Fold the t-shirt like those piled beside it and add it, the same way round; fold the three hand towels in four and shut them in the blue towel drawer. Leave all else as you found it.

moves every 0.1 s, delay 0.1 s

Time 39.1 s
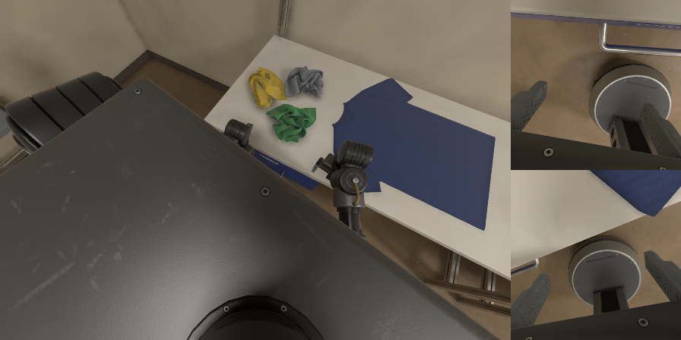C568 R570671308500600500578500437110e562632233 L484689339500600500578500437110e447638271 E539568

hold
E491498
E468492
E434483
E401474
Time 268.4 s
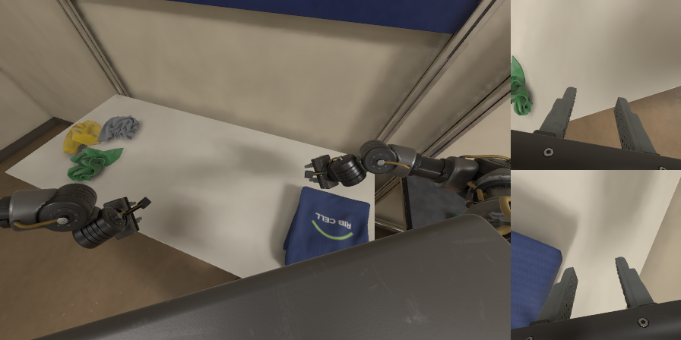C554 R553652355476582552466443575046e635586298 L394652313476582553534558426046e357561271 E486554

B507501588
B507501585
B507501583
B507501581
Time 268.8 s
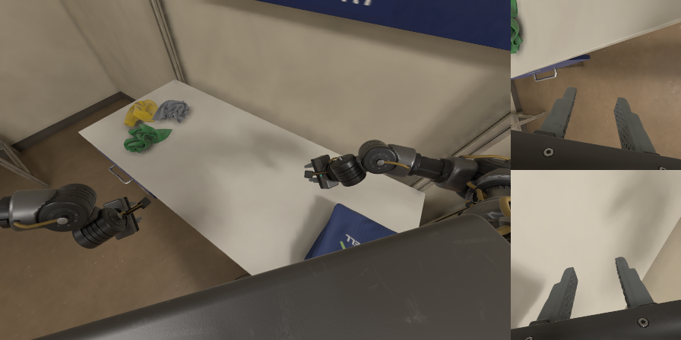C554 R553652355476582552466443575046e635586298 L394652313476582553534558426046e357561271 E486554

B507501580
B507501577
B506501571
B505501567
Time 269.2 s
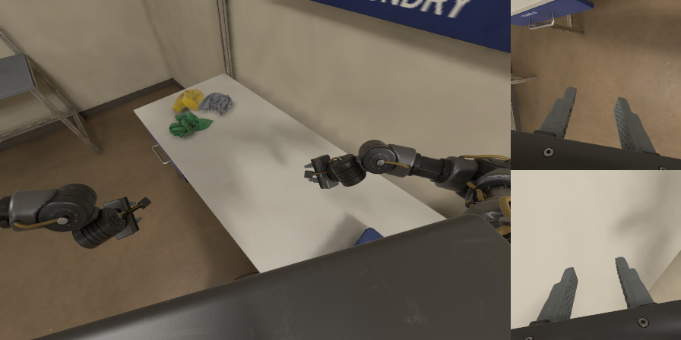C554 R553652355476582552466443575046e634586298 L394652313476582553534558426046e356561271 E486554

R501499499 B505501562
B505501558
B504501553
L500500501 B504501546
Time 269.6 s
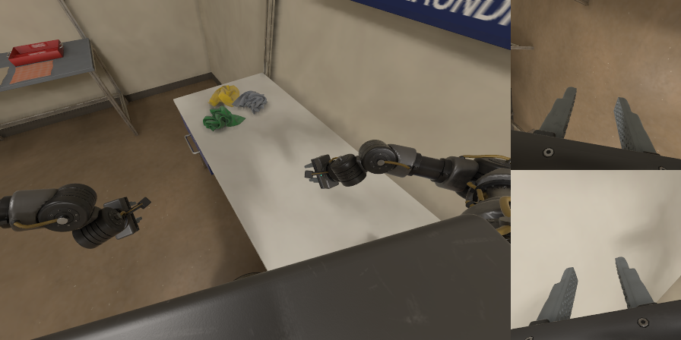C554 R553652355476582552466443575046e634586300 L394652313476581553534558426046e356561270 E486554

R501500500 B503501541
B503501534
R502500499 B502500528
L501499500 B502500521
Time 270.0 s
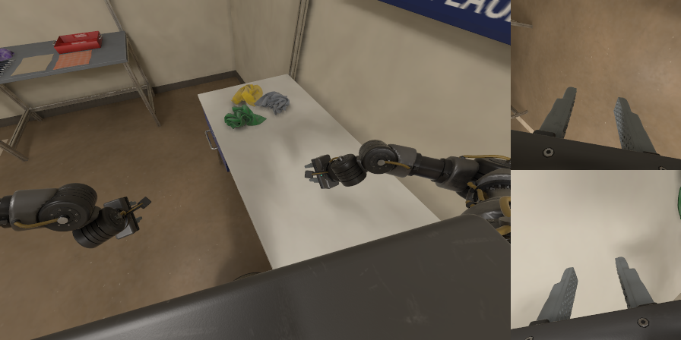C554 R553652355476582552466443575046e633585301 L394652313476581553534558426046e356561269 E486554

B501500514
R501500500 L501500501 B500500508
hold
B500500502
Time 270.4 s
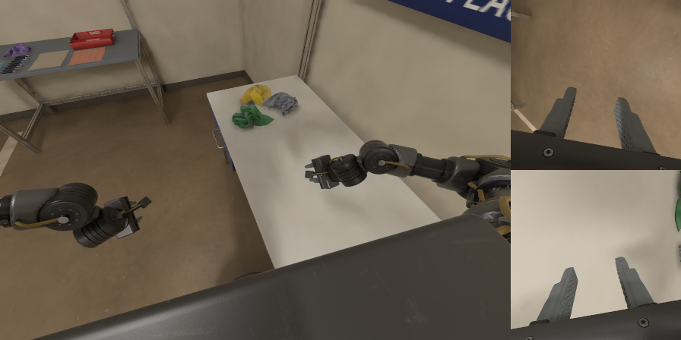C554 R554652355476582552466443575046e633585302 L394652313476581553534558426046e355561268 E486554

B501500503
B501500505
B500500506
B500500508
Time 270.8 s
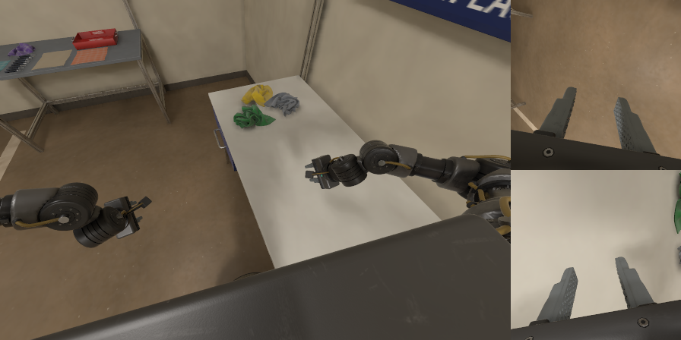C554 R554652355476582552466443575046e633585302 L394652313476581553534558426046e355561268 E486554

B501500509
B501500511
R500500500 B501500512
L500500500 B501500513
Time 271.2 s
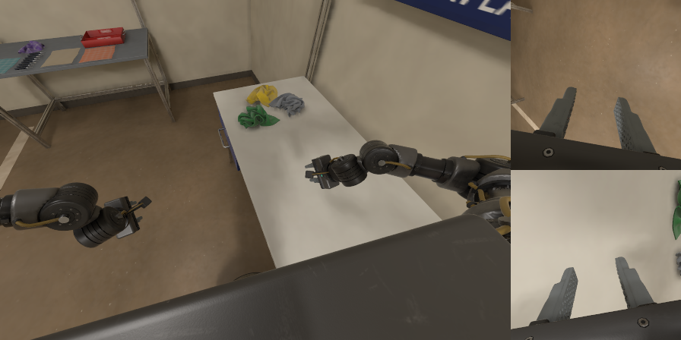C554 R554652355476582552466443574046e633585301 L394652313476581553534558426046e355561269 E486554

B501500514
B501500515
B501500516
B502500517
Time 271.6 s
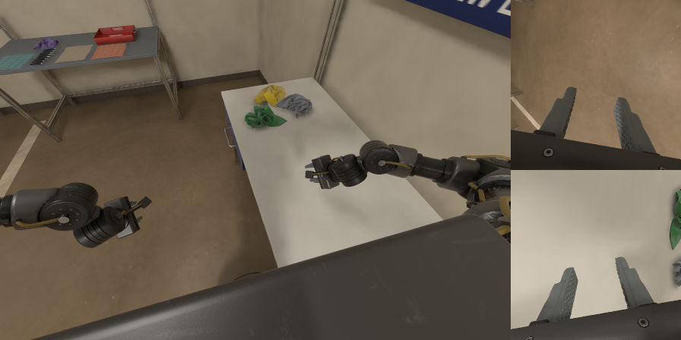C554 R554652355476582552466443574046e633585302 L394652313476581553534558426046e355561268 E486554

B502500517
B502500517
B501500518
B501500519
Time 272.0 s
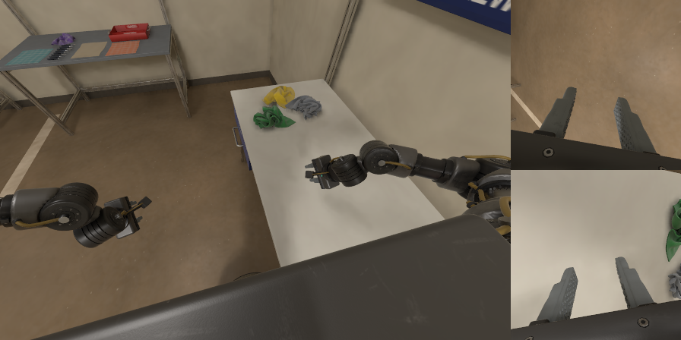C554 R554652355476582552466443575046e633585301 L394652313476581553534558426046e356561269 E486554

B501501519
B502501518
B502501517
B501501517
